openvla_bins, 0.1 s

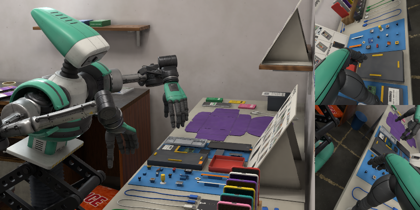R -122 159 1377, 2 97 26, 29 -25 92, 96, tips 15 -12 123, 21 106 124, 4 106 125, -13 107 122, -28 104 102. L 49 54 1671, -1 95 30, -25 -29 92, 96, tips 15 12 123, 21 -106 124, 4 -106 125, -13 -107 122, -28 -104 102. Base. Camera 614, -2 -97 -25

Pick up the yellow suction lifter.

128 128 128 128 128 128 255 128 128 128 128 128 128 128 128 128 128 128 128 128 128 128 128 134 125 126 134 129 255 128 128 128 128 128 128 128 128 128 128 128 128 128 128 128 128 128 128
